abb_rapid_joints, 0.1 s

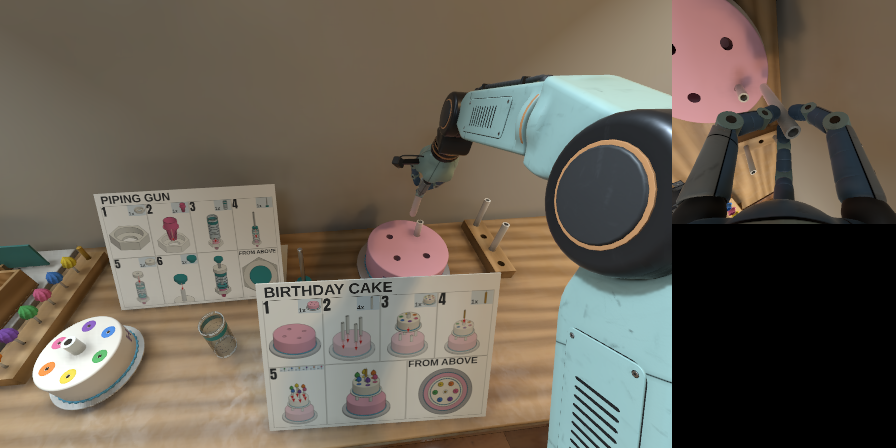R joints 8 18 80 5 44 22, 624 -78 1041, 45 -3 -89, 75 -53 39, 13, tips 0 -14 146, 13 7 146, -14 8 146. Torso joints 190. Base. Head -6 42. Camera 60 202 1445, 73 -7 -67, -10 -100 0
MoveAbsJ [8.1,18.4,80.4,4.9,44.0,22.2], vmax, fine, tool0;
g_MoveTo 13.2;
Set_thumb [0.0,-13.5,145.5];
Set_index [12.6,7.1,145.7];
Set_middle [-13.8,7.7,145.9];
Set_torso [190.1];
Set_base [0.0,0.0,0.0];
Set_head [-5.6,42.4];

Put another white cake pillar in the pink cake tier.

MoveAbsJ [3.7,16.3,84.3,2.6,44.0,25.9], vmax, fine, tool0;
g_MoveTo 0.4;
Set_thumb [0.0,-2.9,140.3];
Set_index [-2.3,0.9,137.7];
Set_middle [2.1,-1.3,136.0];
